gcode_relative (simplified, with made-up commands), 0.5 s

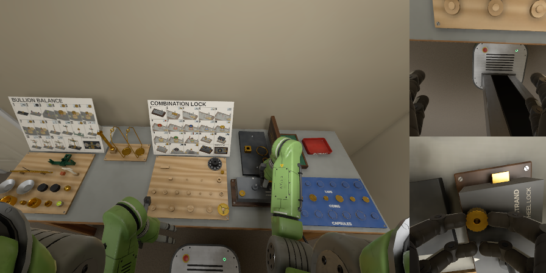R 418 -263 72, 0 0 -100, -99 14 0, 20, tips 18 -18 131, 18 17 131, -18 9 128, -18 -8 128. L 188 187 121, 0 0 -100, 0 -100 0, 126, tips 18 74 147, 18 -74 147, -18 -74 147, -18 74 147. Base. Camera 105 2 797, 61 1 -79, 2 -100 0

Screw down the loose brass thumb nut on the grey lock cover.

T1 G91 G1 X13.3 Y-13.2 Z0.0 A-0.1 B0.0 C-63.9 S5.3
T1 M100 (thumb) 0.0 -2.3 1.1
T1 M100 (index) 0.0 3.7 1.5
T1 M100 (middle) 0.0 3.9 1.4
T1 M100 (ring) 0.0 -3.4 1.4
